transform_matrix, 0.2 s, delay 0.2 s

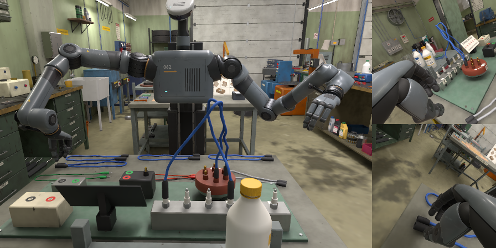R 352 -510 55, 1 -9 -100, -100 3 -1, 24, tips 17 26 124, 25 67 124, 6 67 125, -13 40 66. L 422 470 221, 17 -39 -90, -82 45 -35, 24, tips 17 -27 124, 25 -67 124, 6 -67 124, -13 -40 67. Base. Camera 1281 106 473, -96 -8 -28, -8 100 -1
right matrix: -0.031 -0.999 0.010 0.352 -0.995 0.030 -0.091 -0.510 0.091 -0.012 -0.996 0.055; gripper: 0.024; thumb: 0.017 0.026 0.124; index: 0.025 0.067 0.124; middle: 0.006 0.067 0.125; ring: -0.013 0.040 0.066
left matrix: -0.544 -0.822 0.167 0.422 -0.802 0.451 -0.392 0.470 0.247 -0.347 -0.905 0.221; gripper: 0.024; thumb: 0.017 -0.027 0.124; index: 0.025 -0.067 0.124; middle: 0.006 -0.067 0.124; ring: -0.013 -0.040 0.067
base: 0.000 0.000 0.000

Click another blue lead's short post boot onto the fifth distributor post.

right matrix: 0.065 -0.998 0.020 0.341 -0.995 -0.066 -0.073 -0.509 0.074 -0.015 -0.997 0.039; index: 0.025 0.066 0.124
